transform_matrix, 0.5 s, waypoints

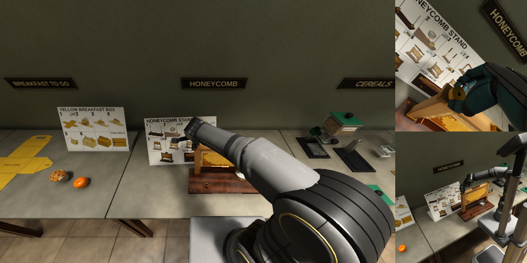R 424 165 301, -2 0 -100, 100 -8 -2, 21, tips 13 24 104, 20 57 105, 5 58 105. Base. Head 0 45. Camera 21 159 784, 71 0 -71, 0 -100 0
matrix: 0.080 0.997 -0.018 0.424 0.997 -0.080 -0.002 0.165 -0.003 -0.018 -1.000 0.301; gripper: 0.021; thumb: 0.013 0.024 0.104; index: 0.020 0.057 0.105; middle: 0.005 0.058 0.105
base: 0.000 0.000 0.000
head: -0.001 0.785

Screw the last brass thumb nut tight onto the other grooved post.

matrix: 0.963 0.271 0.002 0.426 0.271 -0.963 -0.001 0.164 0.002 0.001 -1.000 0.302; gripper: 0.006; thumb: 0.016 0.043 0.097; index: 0.019 0.048 0.103; middle: 0.005 0.047 0.101
head: -0.002 0.784
